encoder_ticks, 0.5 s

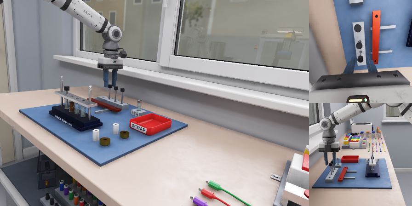R joints 12 41 75 0 64 -101, 692 -128 104, 1 0 -100, -100 2 -1, 34. Torso joints 429. Base. Camera 68 -847 284, 78 57 -26, 61 -79 10
2179,2517,2896,2050,2773,902,34,429,0,0,2048

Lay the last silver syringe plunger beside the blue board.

2222,2367,3097,2051,2722,859,34,429,0,0,2048
